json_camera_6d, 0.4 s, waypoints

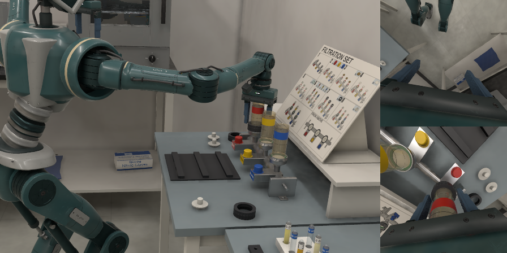R 229 -17 1598, -5 94 33, -89 -20 42, 64. L -388 -358 1771, -5 94 33, -72 -27 64, 110. Base. Camera 1391, 5 -94 -33
{"right": {"position": [0.229, -0.017, 1.598], "rotation": [-0.457, 0.273, -0.847, -0.888, -0.195, 0.416], "gripper": 0.064}, "left": {"position": [-0.388, -0.358, 1.771], "rotation": [-0.691, 0.208, -0.693, -0.721, -0.265, 0.640], "gripper": 0.110}, "base": [0.000, 0.000, 0.000]}

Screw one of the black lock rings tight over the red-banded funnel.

{"right": {"position": [0.229, -0.017, 1.598], "rotation": [-0.394, 0.286, -0.873, -0.918, -0.176, 0.357], "gripper": 0.073}, "left": {"position": [-0.388, -0.358, 1.771], "rotation": [-0.691, 0.207, -0.693, -0.721, -0.265, 0.640], "gripper": 0.110}, "base": [0.000, 0.000, 0.000]}
